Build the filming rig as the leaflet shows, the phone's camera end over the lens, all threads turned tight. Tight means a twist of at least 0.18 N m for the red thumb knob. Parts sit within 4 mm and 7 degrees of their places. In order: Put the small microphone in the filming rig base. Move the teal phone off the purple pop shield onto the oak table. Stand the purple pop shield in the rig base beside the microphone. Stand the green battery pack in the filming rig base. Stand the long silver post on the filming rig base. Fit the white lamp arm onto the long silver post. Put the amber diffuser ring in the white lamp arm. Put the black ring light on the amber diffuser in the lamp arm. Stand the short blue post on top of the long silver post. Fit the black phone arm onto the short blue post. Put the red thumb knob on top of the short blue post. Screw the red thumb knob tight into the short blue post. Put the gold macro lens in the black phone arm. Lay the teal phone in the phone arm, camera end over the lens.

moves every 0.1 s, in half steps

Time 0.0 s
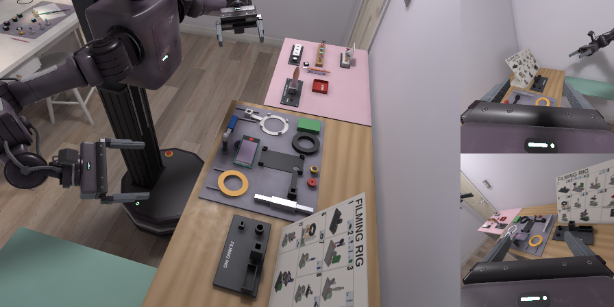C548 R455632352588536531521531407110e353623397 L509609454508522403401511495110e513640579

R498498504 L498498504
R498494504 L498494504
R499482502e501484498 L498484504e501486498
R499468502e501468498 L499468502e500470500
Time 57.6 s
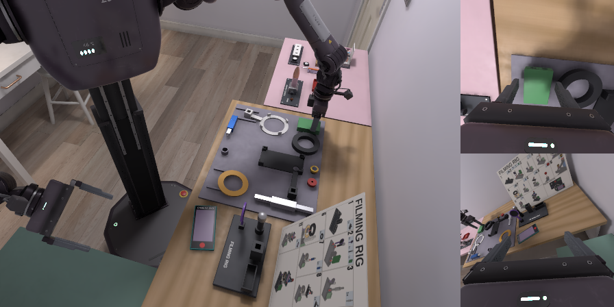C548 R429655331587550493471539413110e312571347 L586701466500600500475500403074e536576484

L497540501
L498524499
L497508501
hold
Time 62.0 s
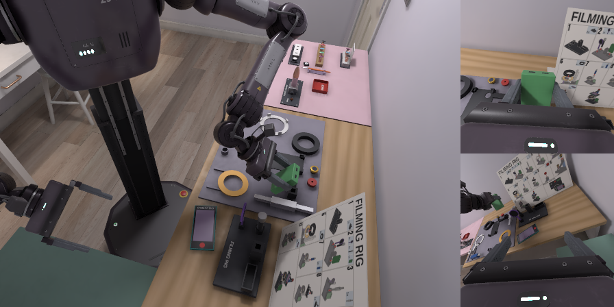C548 R429655331587550493471539413110e312571347 L544664370581554478474499403059e540596456

L458482412492500473500
L450480395492500468500
L447482392492500468500
L447482392492502468500
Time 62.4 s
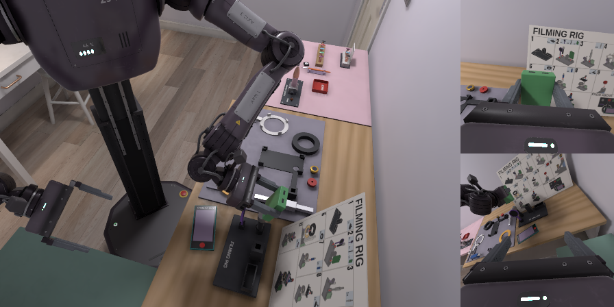C548 R429656331587550493471539413110e312571347 L534660347592531475474500403059e534601427

L446482394492502468500
L446484398489500469500
L447488401491502470500
L456490415493502475500
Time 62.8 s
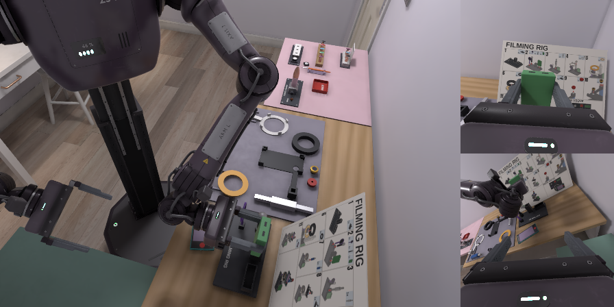C548 R429655331587550493471539413110e312571347 L522657324596507474474500404059e517604401

L468492438495502482500
L482496466496502489500
L494498489
L501500503500500500500
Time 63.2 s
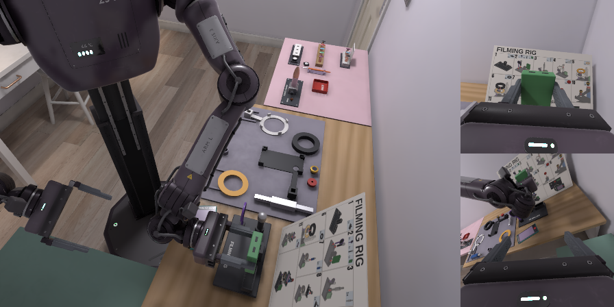C548 R429655331587550493471539413110e312571347 L519656316596500473473499404059e506604392

hold
hold
L499498502
hold
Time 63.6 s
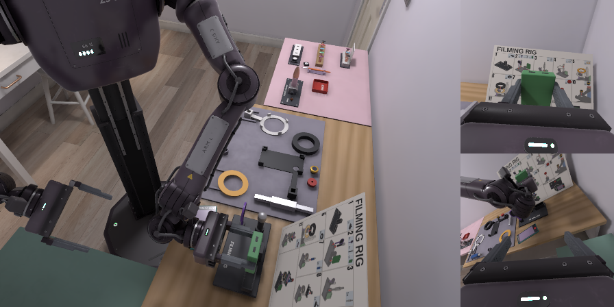C548 R429655331587550493471539413110e312571347 L519657316596500473473500404059e506604392

L503498503
hold
L502498505
hold
hold
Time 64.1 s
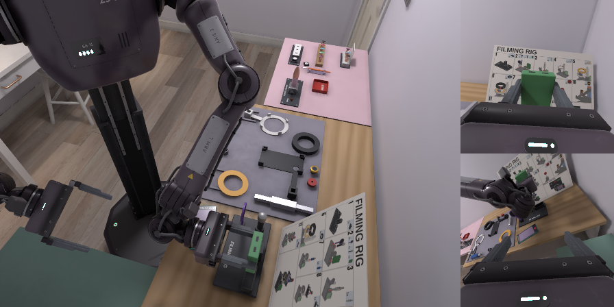C548 R429655331587550493471539413110e312571347 L519657317596500473473500404059e506604393

hold
R501508503e502510496 L501508503e495512498
R501526503e502528496 L501524503e495528498
R501540503e506538492 L501540503e495540498
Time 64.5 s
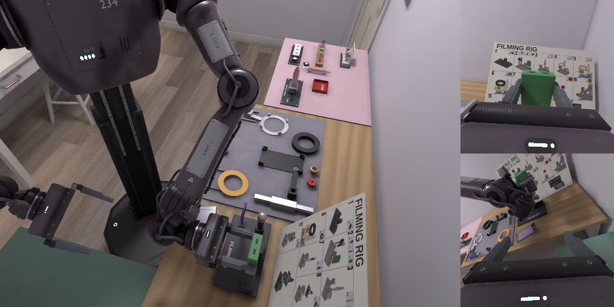C548 R429660331587550493471539413110e312574347 L519661317596500473473500404059e506607392

R501548503e511540485 L499548502e491546496
R499548502e510540487 L498548504e491546496
R498540504e504540495 L500540504e496542498
R500536504e501540498 L502536505e498538499
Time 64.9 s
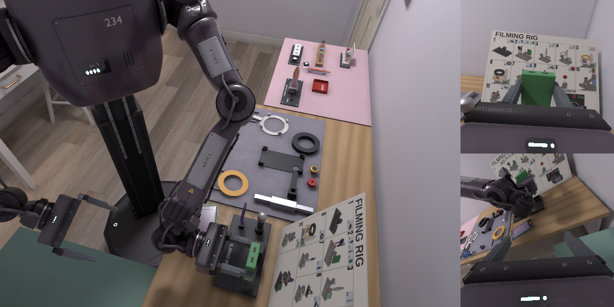C548 R429670331587549493471539413110e313583346 L519671317596500473473500404059e505617392

R500536504e503538497 L503534503e497538497
R501532503e500538500 L501530503e499536497
R502518501e493534510 L499518502e504530500
Re495516507
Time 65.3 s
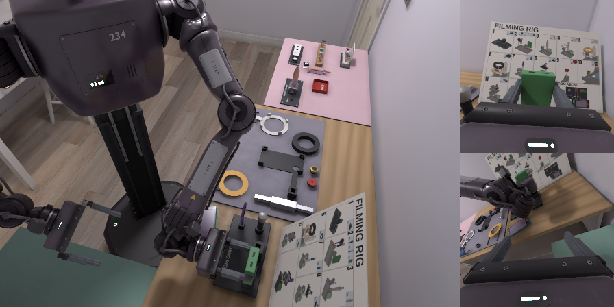C548 R429676331587550493471539413110e312591347 L519677317596500473473500404059e506624392

hold
hold
R499500502
hold
